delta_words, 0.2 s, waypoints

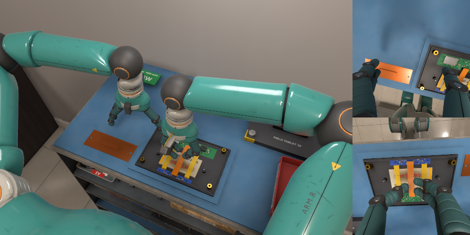R -10 635 372, 0 100 -1, -91 0 41, 9, tips 0 -14 145, 12 13 146, -12 12 146. L -134 623 462, -5 100 4, 97 6 -23, 126, tips 0 75 146, 12 -74 146, -12 -74 146. Base. Camera 700, -3 79 61, 100 4 0

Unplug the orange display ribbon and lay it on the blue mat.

R right 1 tipright 1 close 1i500500500m500500500 L right 7 down 1 away 2 cw 7t500500500i500500500m500500500 B500500500
